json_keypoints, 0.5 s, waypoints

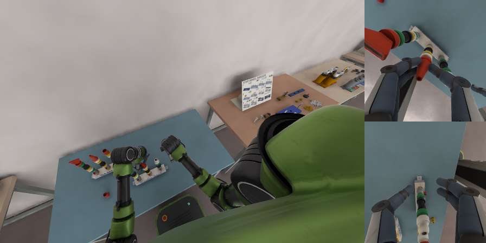R 417 -98 1003, -13 -2 -99, -98 -12 13, 45, tips 0 -32 145, 12 30 146, -12 31 147. L 423 76 1046, -7 10 -99, 58 -81 -13, 12, tips 0 13 142, 12 -15 146, -12 -17 146. Base. Camera 101 -32 1787, 55 -26 -79, -43 -90 0
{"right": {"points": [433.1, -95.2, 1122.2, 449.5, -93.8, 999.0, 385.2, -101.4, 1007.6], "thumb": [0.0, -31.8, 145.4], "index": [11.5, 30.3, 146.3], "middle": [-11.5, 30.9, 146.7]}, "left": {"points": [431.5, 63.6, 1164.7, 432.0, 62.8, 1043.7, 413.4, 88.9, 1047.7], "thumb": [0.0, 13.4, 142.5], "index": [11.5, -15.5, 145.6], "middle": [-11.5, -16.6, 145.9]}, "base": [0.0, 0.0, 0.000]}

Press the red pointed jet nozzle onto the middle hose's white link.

{"right": {"points": [432.7, -95.2, 1122.0, 449.2, -93.8, 998.7, 384.7, -101.4, 1007.4], "thumb": [0.0, -31.9, 145.4], "index": [11.5, 30.7, 146.3], "middle": [-11.5, 31.3, 146.8]}, "left": {"points": [430.8, 63.5, 1188.6, 432.7, 61.0, 1067.4, 412.2, 89.7, 1071.7], "thumb": [0.0, 16.0, 142.7], "index": [11.5, -17.6, 145.7], "middle": [-11.5, -18.8, 146.1]}, "base": [0.0, -0.1, 0.000]}
